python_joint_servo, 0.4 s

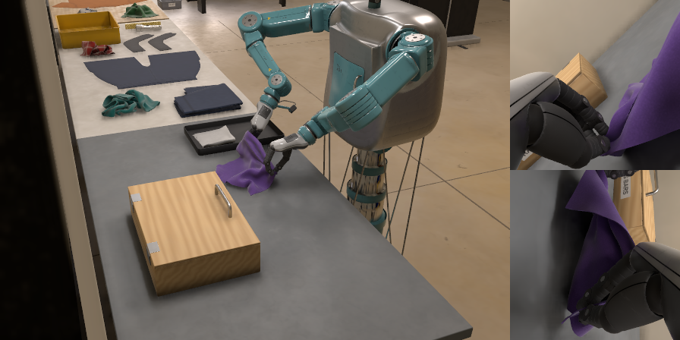R joints 87 32 -122 122 11 -63 57, 433 -97 910, 41 -29 -86, 57 82 -1, 0, tips 13 41 125, 22 47 125, 4 51 125. L joints 83 32 -126 125 1 -86 120, 432 125 910, 33 0 -94, -94 0 -33, 0, tips 15 -43 122, 21 -55 124, 4 -54 124. Torso joints 371. Base. Camera 1010 1498 1736, -31 -82 -48, -94 35 0
right.servo_j([1.518, 0.558, -2.129, 2.128, 0.200, -1.103, 0.992])
right.gripper.move(0.000)
right.move_thumb(0.013, 0.041, 0.125)
right.move_index(0.022, 0.047, 0.125)
right.move_middle(0.004, 0.051, 0.125)
left.servo_j([1.443, 0.558, -2.199, 2.173, 0.010, -1.505, 2.091])
left.gripper.move(0.000)
left.move_thumb(0.015, -0.043, 0.122)
left.move_index(0.021, -0.055, 0.124)
left.move_middle(0.004, -0.054, 0.124)
torso.move(0.371)
base.move(0.000, 0.000, 0.000)

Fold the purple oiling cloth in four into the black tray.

right.servo_j([1.441, 0.553, -2.152, 2.140, 0.101, -1.148, 1.039])
right.move_thumb(0.017, 0.062, 0.117)
right.move_index(0.020, 0.036, 0.120)
right.move_middle(0.005, 0.044, 0.122)
left.servo_j([1.324, 0.571, -2.185, 2.167, -0.099, -1.550, 2.080])
left.move_thumb(0.017, -0.055, 0.118)
left.move_index(0.020, -0.046, 0.121)
left.move_middle(0.004, -0.051, 0.122)
